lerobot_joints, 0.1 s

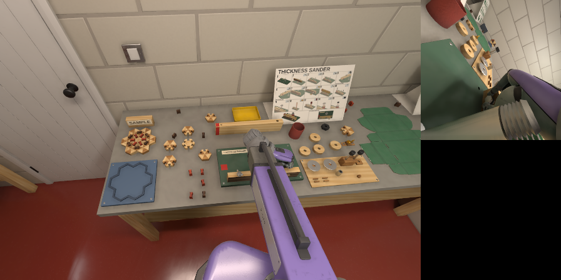R joints -21 73 79 -54 -98 90, 550 16 45, -25 -41 -87, 35 -88 32, 0, tips 15 34 121, 16 64 123, 7 33 72, -8 29 66, -17 31 58. Torso joints 697. Base. Camera 26 197 829, 57 20 -80, 33 -94 0
{"j1.pos": -21.1, "j2.pos": 72.8, "j3.pos": 78.8, "j4.pos": -54.5, "j5.pos": -97.9, "j6.pos": 90.1, "grip.pos": 0, "thumb_x.pos": 15.5, "thumb_y.pos": 34.4, "thumb_z.pos": 121.0, "index_x.pos": 16.4, "index_y.pos": 64.5, "index_z.pos": 122.6, "middle_x.pos": 6.8, "middle_y.pos": 33.0, "middle_z.pos": 72.0, "ring_x.pos": -7.6, "ring_y.pos": 29.0, "ring_z.pos": 65.9, "little_x.pos": -17.3, "little_y.pos": 30.8, "little_z.pos": 58.0, "t1.pos": 697.2, "forward.pos": 0.0, "left.pos": 0.0, "turn_left.pos": 0.0}

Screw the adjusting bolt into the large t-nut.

{"j1.pos": -14.3, "j2.pos": 77.9, "j3.pos": 73.3, "j4.pos": -37.7, "j5.pos": -94.9, "j6.pos": 77.0, "grip.pos": 1, "thumb_x.pos": 15.5, "thumb_y.pos": 32.4, "thumb_z.pos": 121.0, "index_x.pos": 16.4, "index_y.pos": 65.5, "index_z.pos": 122.6, "middle_x.pos": 6.8, "middle_y.pos": 32.9, "middle_z.pos": 72.1, "ring_x.pos": -7.7, "ring_y.pos": 29.0, "ring_z.pos": 65.8, "little_x.pos": -16.9, "little_y.pos": 30.9, "little_z.pos": 57.6, "t1.pos": 697.1, "forward.pos": -0.1, "left.pos": 0.1, "turn_left.pos": 0.0}
